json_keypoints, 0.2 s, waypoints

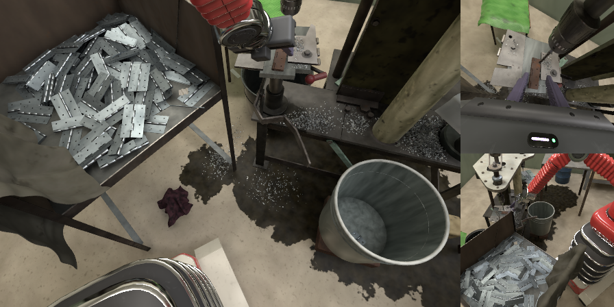R 529 -594 689, 32 -56 -76, -63 -73 28, 47. Camera 104 -286 1147, 44 -15 -89, -44 -89 -7
{"arm": {"points": [490.3, -526.6, 780.8, 549.7, -569.6, 680.0, 507.7, -618.6, 698.5]}}

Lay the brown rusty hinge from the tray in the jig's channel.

{"arm": {"points": [431.0, -482.3, 803.5, 495.0, -525.5, 704.2, 446.8, -579.6, 725.3]}}
